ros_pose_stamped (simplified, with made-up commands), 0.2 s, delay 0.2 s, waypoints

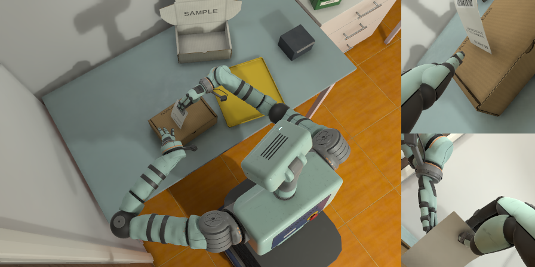R 556 55 956, -2 79 -61, -1 61 79, 0, tips 13 41 102, 17 47 104, 5 48 104. L 472 174 886, -7 1 -100, -99 12 7, 24, tips 47 -87 63, 22 -118 85, 3 -129 85. Base. Camera 23 306 2256, 29 -18 -94, -58 -82 -2
right_pose: {position: {x: 0.5564, y: 0.0548, z: 0.9559}, orientation: {x: 0.008, y: -0.898, z: -0.440, w: 0.005}}
right_gripper: {position: 0.0000}
right_thumb: {thumb_x: 0.0134, thumb_y: 0.0408, thumb_z: 0.1015}
right_index: {index_x: 0.0168, index_y: 0.0473, index_z: 0.1040}
right_middle: {middle_x: 0.0053, middle_y: 0.0476, middle_z: 0.1038}
left_pose: {position: {x: 0.4720, y: 0.1740, z: 0.8861}, orientation: {x: 0.662, y: -0.749, z: -0.026, w: 0.024}}
left_gripper: {position: 0.0235}
left_thumb: {thumb_x: 0.0468, thumb_y: -0.0871, thumb_z: 0.0629}
left_index: {index_x: 0.0222, index_y: -0.1180, index_z: 0.0846}
left_middle: {middle_x: 0.0032, middle_y: -0.1285, middle_z: 0.0854}
base: {forward: 0.0000, left: 0.0000, turn_left: 0.000}

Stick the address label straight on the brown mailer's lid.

right_pose: {position: {x: 0.5579, y: 0.0398, z: 0.9181}, orientation: {x: 0.007, y: -0.898, z: -0.439, w: 0.004}}
right_thumb: {thumb_x: 0.0164, thumb_y: 0.0568, thumb_z: 0.0935}
right_index: {index_x: 0.0168, index_y: 0.0275, index_z: 0.0931}
right_middle: {middle_x: 0.0044, middle_y: 0.0370, middle_z: 0.0979}
left_pose: {position: {x: 0.4722, y: 0.1748, z: 0.8854}, orientation: {x: 0.662, y: -0.749, z: -0.027, w: 0.024}}
left_gripper: {position: 0.0231}
left_thumb: {thumb_x: 0.0468, thumb_y: -0.0872, thumb_z: 0.0630}
left_index: {index_x: 0.0228, index_y: -0.1199, index_z: 0.0818}
left_middle: {middle_x: 0.0033, middle_y: -0.1283, middle_z: 0.0860}
base: {forward: -0.0001, left: 0.0002, turn_left: 0.000}
